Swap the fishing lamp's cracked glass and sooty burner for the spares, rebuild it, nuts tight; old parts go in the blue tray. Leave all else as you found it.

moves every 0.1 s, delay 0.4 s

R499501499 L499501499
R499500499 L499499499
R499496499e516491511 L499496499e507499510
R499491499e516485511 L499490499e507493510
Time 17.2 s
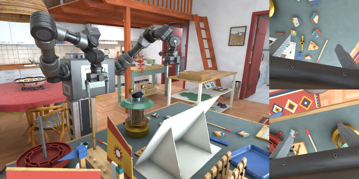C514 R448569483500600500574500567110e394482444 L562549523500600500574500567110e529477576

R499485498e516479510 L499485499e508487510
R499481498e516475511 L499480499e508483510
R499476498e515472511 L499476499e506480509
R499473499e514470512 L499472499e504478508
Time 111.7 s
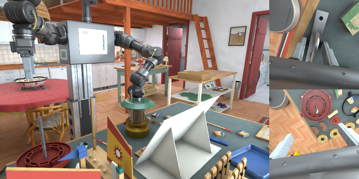C514 R403528404500600500543500410110e346447428 L501625516500600500583500444038e534516543

L499445499500500500540e521455510
L499437498500500500540
L499436497501500500540
L499437495501500500540
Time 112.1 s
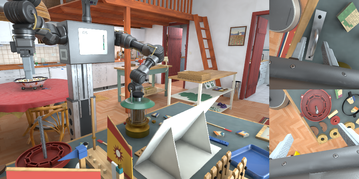C514 R403528404500600500543500410110e346447428 L501619517500600500583500444038e536513543

L500436492501500500531
L500438488e510448514
L501438484e506447514
L501440478
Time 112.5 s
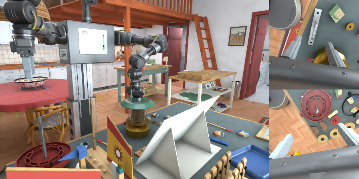C514 R403528404500600500543500410110e346447428 L501595516500600500583500444068e540495542

L502442472
L502448464
L504454457
L505464449
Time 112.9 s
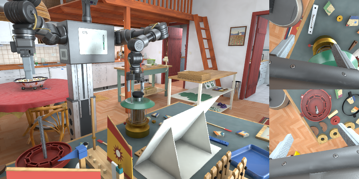C514 R403528404500600500543500410110e346447428 L501570512500600500583500444092e540475542

L506475443e485485489
L505494441e483497483
L505511445
L503525463
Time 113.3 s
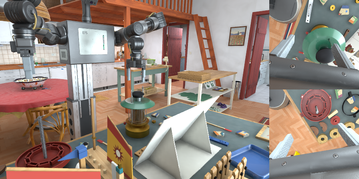C514 R403528404500600500543500410110e346447428 L503550498500600500583500444092e535460540

L503529482
L502522496
hold
hold
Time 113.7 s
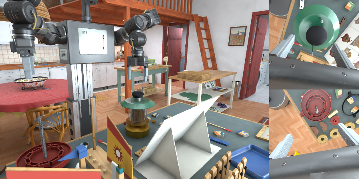C514 R403528404500600500543500410110e346447428 L504548478499600501583501444092e523458529

hold
hold
hold
L498501497
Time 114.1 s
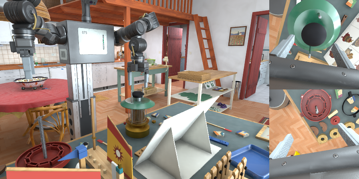C514 R403528405500600500543500410110e346446428 L505554476500600500583500444092e521464525

hold
L499501498
hold
hold
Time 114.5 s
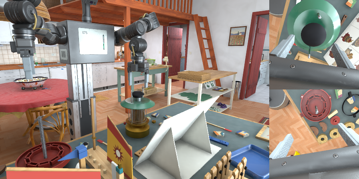C514 R403528404500600500543500410110e346447428 L505555475500600500583500444092e521464525

hold
hold
L499513498
L500526498
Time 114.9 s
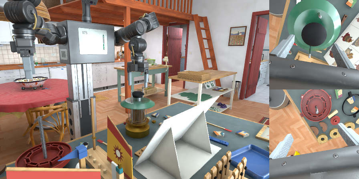C514 R403528404500600500543500410110e346447428 L504554475500600500583500444092e521464525

L500536498
L501535498
L500526498
L499516498
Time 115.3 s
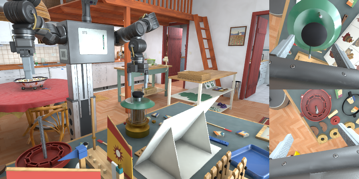C514 R403528404500600500543500410110e346447428 L504557475500600500583500444092e521464525

hold
hold
hold
L500501498500500500460
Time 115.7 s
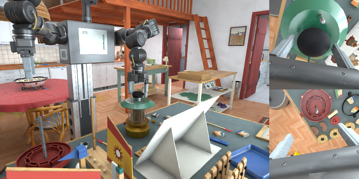C514 R403528404500600500543500410110e346447428 L504568475500600500583501444092e521473523

L501502498500500500460
L500502498500500500460
L500501499500500500460
L499501499500500500460
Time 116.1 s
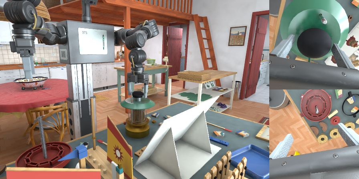C514 R403528404500600500543500410110e346447428 L504569475500600500583500444092e521474523

L500501498500500500490
L500501498500501500490
L500501498500501500490
hold
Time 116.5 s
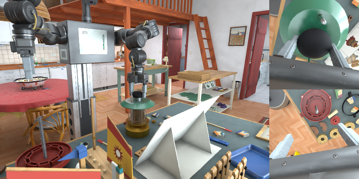C514 R403528404500600500543500410110e346447428 L504569475500600500583500444075e521474523

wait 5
L501501499
hold
hold
hold
L499492499e513489512
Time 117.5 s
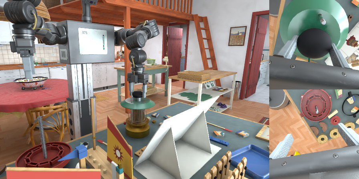C514 R403528404500600500543500410110e346447428 L504569475500600500582500443074e521474524

L500481499
L500465499
L501454500
L506445506
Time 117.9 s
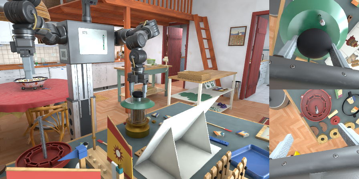C514 R403528404500600500543500410110e346447428 L505569475500600500582500443074e522474524

L512444514e522457534
L520450524e526453544
L526458533e531458552
L532469541501499500500e537470558
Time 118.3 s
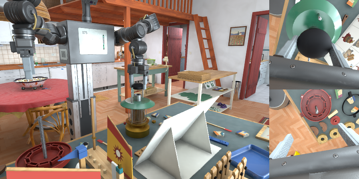C514 R403528404500600500543500410110e346447428 L505555476500600499582500443074e522466525

L535479546e541482563
L538490548e542491565
L538497548e540497567
L537504549e537503567
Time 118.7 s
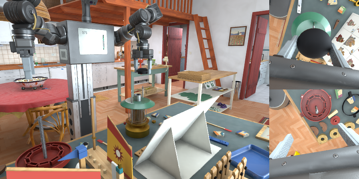C514 R403528404500600500543500410110e346447428 L513536486500600499582500443074e527449536

L537507549e534507567
L537511548e531511567
L536514547e527514566
L536519548e524518565
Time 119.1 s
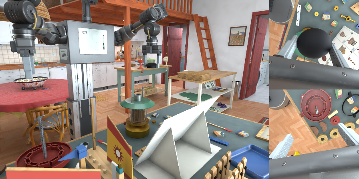C514 R403528404500600500543500410110e346446428 L528532505500600500583500444074e539443555

L536521547e520520564
L535523546e517522562
L535525545e515528561
L533526544
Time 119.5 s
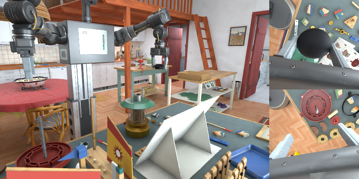C514 R403528404500600500543500410110e346447428 L542536524500600500583500444074e548446574

L532529543
L532531542
L532533541
L531535541
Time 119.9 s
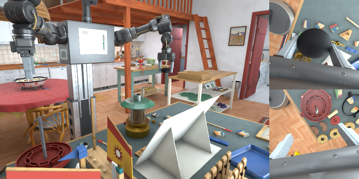C514 R403528404500600500543500410110e346447428 L556545542500600500583500444074e554453593

L530537539e500534541
L529539538e499536537
L528541537e498537531
L526543536e497535526
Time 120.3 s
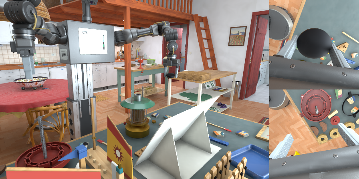C514 R403528404500600500543500410110e346447428 L569557558500600500583500444074e557462608

L525546534e498534519
L523547530e498534511
L521550528e498531504
L518553525e500531496
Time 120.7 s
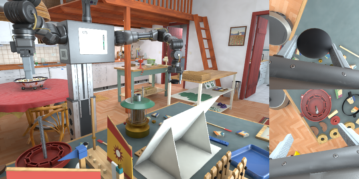C514 R403528404500600500543500410110e346447428 L581573573500600500583501444074e558474619

L516555521e501532488
L512558517e501536481
L509559512
L504554505
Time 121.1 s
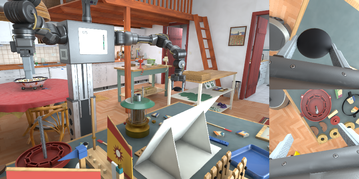C514 R403528404500600500543500410110e346446428 L591592586499600500583501444074e557486623

L500545501
L497531498
L497519497
L496508497
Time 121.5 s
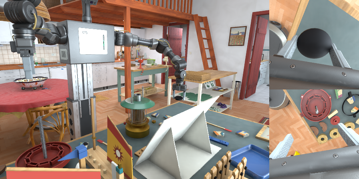C514 R403528404500600500543500410110e346447428 L596614593500600501583501444074e557497618

hold
L497501499
hold
hold
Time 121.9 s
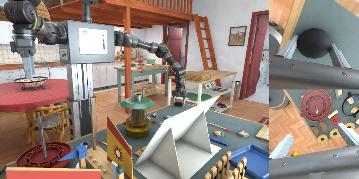C514 R403528404500600500543500410110e346447428 L597625593500600500583500444075e556507612

L498501499500500500517
hold
hold
hold
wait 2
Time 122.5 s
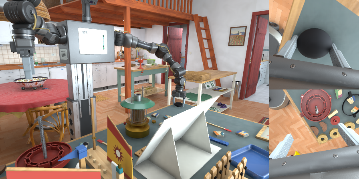C514 R403528404500600500543500410110e346447428 L596625593500600500583500444074e556508612

L498493499
L498481499
L498463499
L497449499
L495440496500500500468
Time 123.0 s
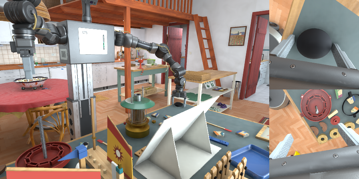C514 R403528404500600500543500410110e346447428 L596625593500600500583500444091e556507612

L491439491e500469519
L486440484e500470514
L482443478
L478446473
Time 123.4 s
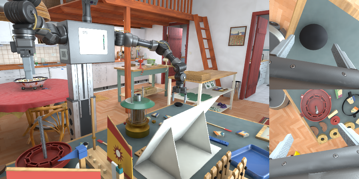C514 R403528404500600500543500410110e346447428 L597613592500600500583500444091e557499618

L475449468
L472453465
L470456462
L468459459
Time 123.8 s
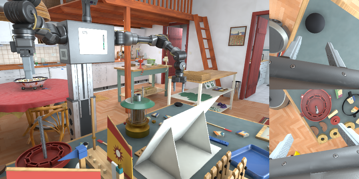C514 R403528404500600500543500410110e346447428 L593590588501600500582499443059e556486625

L467462457e503479481
L466465455e503476476
L465467454e501471474
L464469454e500475473
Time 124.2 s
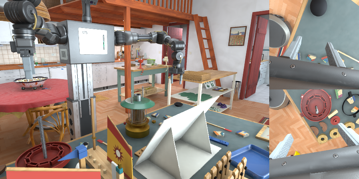C514 R403528404500600500543500410110e346447428 L583571576501600500583499444059e557478624

L464471454e498476472
L464473452e496474469
L463476452e494475467
L463478451
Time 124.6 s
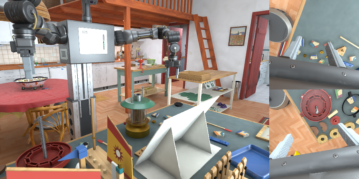C514 R403528404500600500543500410110e346446428 L571557560501600500583499444059e558468613

L462480450
L462482450
L462484450e490489466
L462486449e484482465
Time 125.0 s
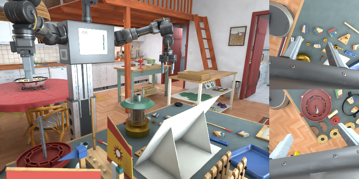C514 R403528404500600500543500410110e346447428 L557546543501600500583500444059e556456596

L461488449e482483465
L461491449e482490465
L461493448
L462498448
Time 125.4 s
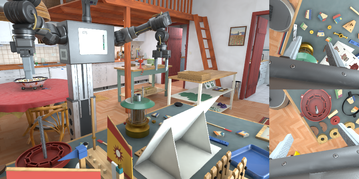C514 R403528404500600500543500410110e346447428 L543539524500600500583500444059e551450577

L462501448
L462508449
L462514450e479512467
L466525454e481518470
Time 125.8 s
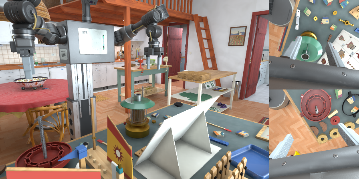C514 R403528404500600500543500410110e346447428 L526534503500600500583500444059e537444552

L471537461e487526474
L481544473
L491542486
L499530495
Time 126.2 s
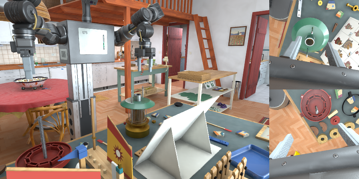C514 R403528404500600500543500410110e346447428 L513537486500600500583500444059e527448538

L501516499
hold
hold
hold
